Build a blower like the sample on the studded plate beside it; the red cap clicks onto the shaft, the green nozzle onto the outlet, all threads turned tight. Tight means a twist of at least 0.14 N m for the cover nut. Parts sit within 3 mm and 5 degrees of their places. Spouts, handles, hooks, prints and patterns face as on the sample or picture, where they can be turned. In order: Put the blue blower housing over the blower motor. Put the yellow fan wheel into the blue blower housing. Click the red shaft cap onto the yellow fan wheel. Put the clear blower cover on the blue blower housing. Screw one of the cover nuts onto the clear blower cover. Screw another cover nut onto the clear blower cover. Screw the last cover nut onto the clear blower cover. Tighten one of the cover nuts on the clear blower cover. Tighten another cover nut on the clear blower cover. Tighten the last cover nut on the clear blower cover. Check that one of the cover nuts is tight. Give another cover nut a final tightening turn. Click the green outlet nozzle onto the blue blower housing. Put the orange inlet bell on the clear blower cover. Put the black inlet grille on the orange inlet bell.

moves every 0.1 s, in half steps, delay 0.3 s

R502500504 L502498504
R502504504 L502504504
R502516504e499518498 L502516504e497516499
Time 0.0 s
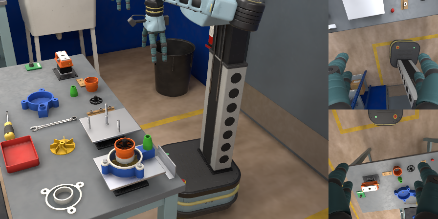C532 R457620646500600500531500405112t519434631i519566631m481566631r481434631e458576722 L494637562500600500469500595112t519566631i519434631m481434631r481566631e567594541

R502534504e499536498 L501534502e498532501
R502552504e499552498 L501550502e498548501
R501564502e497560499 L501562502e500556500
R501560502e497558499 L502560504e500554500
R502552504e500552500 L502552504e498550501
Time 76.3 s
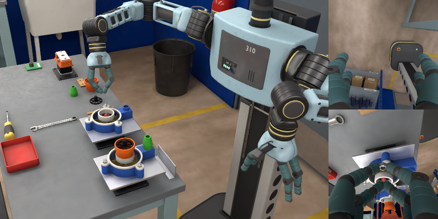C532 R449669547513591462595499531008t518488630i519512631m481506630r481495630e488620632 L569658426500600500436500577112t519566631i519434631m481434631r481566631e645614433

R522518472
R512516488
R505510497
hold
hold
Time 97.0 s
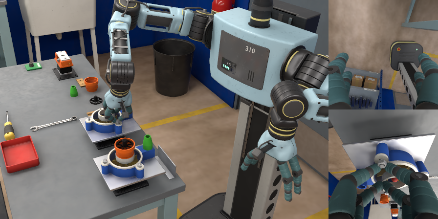C532 R464677521489592538404499473005t517489631i519510631m481504631r481493631e470607574 L569658426500600500436500577112t519566631i519434631m481434631r481566631e645614433

R513500485499644498500i497487494
R508500483499632498500i497486494
R504500485499614498500i497486494
R499500489499576498500i497486494e497502528
R497502493i497485493
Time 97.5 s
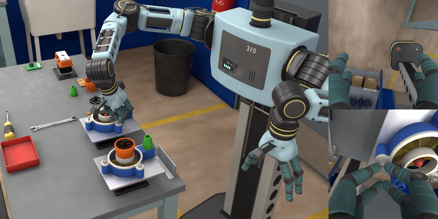C532 R469677520526592529429499570005t517489631i519509630m481504631r481493631e469611576 L570658426500600500436500577112t519566631i519434631m481434631r481566631e645614433

Ri497485493
Ri497485493
Ri497485493
Ri497485493
R496502502500500500500i497485494
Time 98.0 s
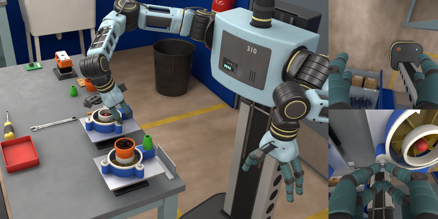C532 R471677518536592516463498593005t518489631i519510631m481504631r481493631e468612582 L570658426500600500436500577112t519566631i519434631m481434631r481566631e645614433

Ri497486494
Ri496486494
Ri496486494
Rt501507497i498492497m500490495r500510496
Rt500501499i500499499m500498499r500502499
Rt500498500i500502500m500502500r500498500
Rt500497500i500504500m500504500r500496500
R498500501t501493500i500508501m500511500r500490500
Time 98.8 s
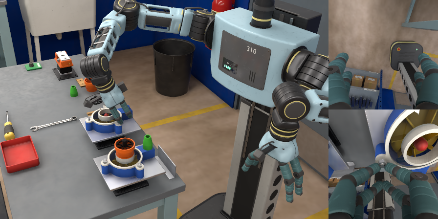C532 R471677518535592516464498593005t518488631i519510631m481504631r481493631e468611582 L570658426500600500436500577112t519566631i519434631m481434631r481566631e645614433

Rt501492499i500511501m500512500r500490500
Ri500512501m500510500
Rt500500499i500512501
R502494504498500496500t500502500i500505501
R499484503i500502501
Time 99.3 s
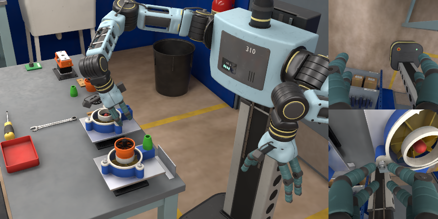C532 R470677518535592516464498593021t518479631i519516630m481515631r481483631e468611582 L569658426500600500436500577112t519566631i519434631m481434631r481566631e645614433

R492472511i500499501
R482464533497500499500t500501500i500497500
R472466562i500497500
R461474591499496498500
R450484616501494497500
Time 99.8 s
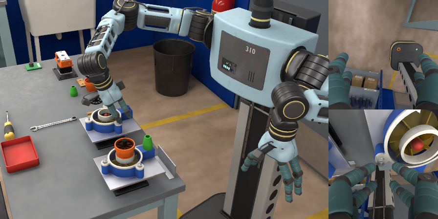C532 R469675519537592515464499593025t518480631i519522631m481519631r481481631e468611583 L570658426500600500436500577112t519566631i519434631m481434631r481566631e645614433

R444492630501490497500
R439498639502486499500e521508587
R438502642502486499500e526506583
R441514638502486499500
R444538630
